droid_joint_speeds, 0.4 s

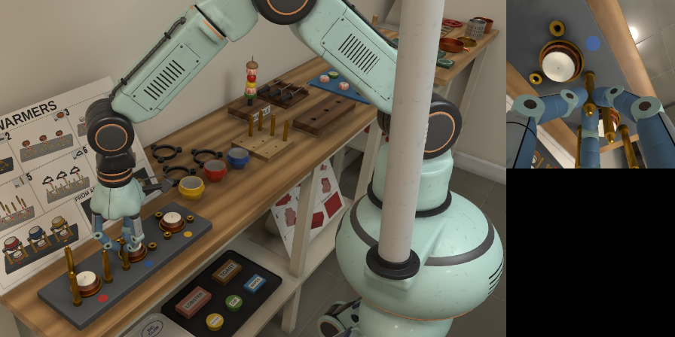R joints -49 40 90 -7 46 -65, 347 420 84, -1 0 -100, -49 87 0, 7, tips 0 -12 146, 9 5 146, -11 6 146. Torso joints 284. Base. Camera -229 873 737, 45 -70 -55, -81 -58 6

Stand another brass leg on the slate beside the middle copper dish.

[0.00, 0.00, 0.00, 0.00, 0.00, 0.00, 0.91, 0.003, -0.029, 0.010, 0.031, 0.019, 0.015, -0.033, 0.017, 0.013, 0.000, 0.000, 0.000, 0.000]
